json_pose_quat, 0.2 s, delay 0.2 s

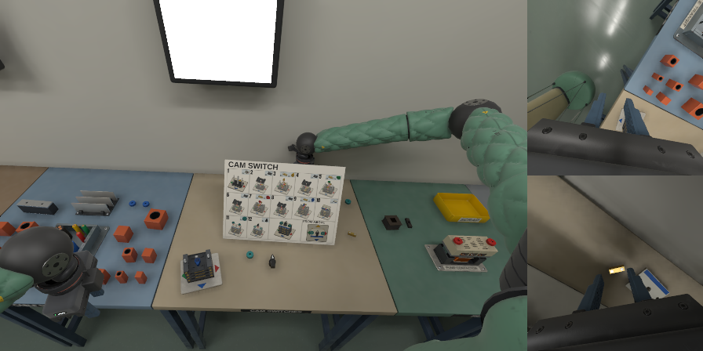R 683 -570 927, 0 0 -100, 4 -100 0, 42. L 648 220 1102, 0 0 -100, 87 -50 0, 33. Base. Camera 274 112 1681, 49 -54 -69, -70 -71 5
{"right": {"position": [0.683, -0.570, 0.927], "rotation": [0.001, -1.000, -0.022, -0.001], "gripper": 0.042}, "left": {"position": [0.648, 0.220, 1.102], "rotation": [0.001, -0.865, -0.501, 0.001], "gripper": 0.033}, "base": [0.000, 0.000, 0.000]}

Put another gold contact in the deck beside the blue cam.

{"right": {"position": [0.684, -0.571, 0.898], "rotation": [0.002, -1.000, -0.026, -0.001]}}
